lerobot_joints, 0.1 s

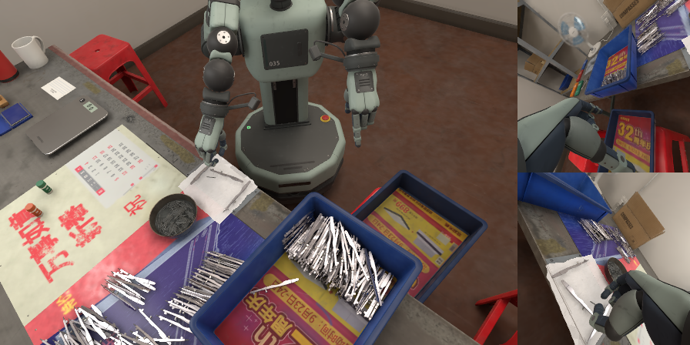R joints 163 -18 -4 108 2 -25 35, 532 -203 754, 0 1 -100, 87 -50 0, 4, tips 15 27 91, 15 51 91, 5 36 62, -9 34 55. L joints 153 12 46 84 54 -29 -18, 560 109 848, 0 0 -100, -100 0 0, 61, tips 13 11 103, 13 -89 104, 5 -37 63, -9 -33 56. Torso joints 371. Camera 1034 -54 1348, -60 -7 -80, 4 99 -12
{"right_j1.pos": 163.2, "right_j2.pos": -17.7, "right_j3.pos": -4.2, "right_j4.pos": 107.8, "right_j5.pos": 2.5, "right_j6.pos": -24.5, "right_j7.pos": 34.7, "right_grip.pos": 5, "right_thumb_x.pos": 14.6, "right_thumb_y.pos": 27.3, "right_thumb_z.pos": 90.7, "right_index_x.pos": 15.0, "right_index_y.pos": 51.2, "right_index_z.pos": 91.4, "right_middle_x.pos": 5.3, "right_middle_y.pos": 36.4, "right_middle_z.pos": 62.5, "right_ring_x.pos": -8.8, "right_ring_y.pos": 33.9, "right_ring_z.pos": 55.3, "left_j1.pos": 152.5, "left_j2.pos": 11.6, "left_j3.pos": 45.6, "left_j4.pos": 83.9, "left_j5.pos": 53.6, "left_j6.pos": -28.7, "left_j7.pos": -18.2, "left_grip.pos": 75, "left_thumb_x.pos": 12.7, "left_thumb_y.pos": 10.6, "left_thumb_z.pos": 103.2, "left_index_x.pos": 13.1, "left_index_y.pos": -88.8, "left_index_z.pos": 103.9, "left_middle_x.pos": 5.3, "left_middle_y.pos": -36.8, "left_middle_z.pos": 62.7, "left_ring_x.pos": -8.7, "left_ring_y.pos": -33.3, "left_ring_z.pos": 55.6, "t1.pos": 370.7}

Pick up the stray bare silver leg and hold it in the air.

{"right_j1.pos": 161.0, "right_j2.pos": -16.8, "right_j3.pos": -2.2, "right_j4.pos": 107.2, "right_j5.pos": 5.3, "right_j6.pos": -23.1, "right_j7.pos": 35.0, "right_grip.pos": 5, "right_thumb_x.pos": 14.6, "right_thumb_y.pos": 27.4, "right_thumb_z.pos": 90.0, "right_index_x.pos": 15.4, "right_index_y.pos": 50.5, "right_index_z.pos": 90.9, "right_middle_x.pos": 5.8, "right_middle_y.pos": 36.5, "right_middle_z.pos": 62.2, "right_ring_x.pos": -8.8, "right_ring_y.pos": 33.9, "right_ring_z.pos": 55.4, "left_j1.pos": 152.5, "left_j2.pos": 11.5, "left_j3.pos": 45.6, "left_j4.pos": 83.8, "left_j5.pos": 53.6, "left_j6.pos": -28.7, "left_j7.pos": -18.3, "left_grip.pos": 75, "left_thumb_x.pos": 12.6, "left_thumb_y.pos": 10.3, "left_thumb_z.pos": 103.3, "left_index_x.pos": 13.4, "left_index_y.pos": -89.0, "left_index_z.pos": 104.2, "left_middle_x.pos": 5.3, "left_middle_y.pos": -36.7, "left_middle_z.pos": 62.6, "left_ring_x.pos": -8.7, "left_ring_y.pos": -33.3, "left_ring_z.pos": 55.5, "t1.pos": 370.5}
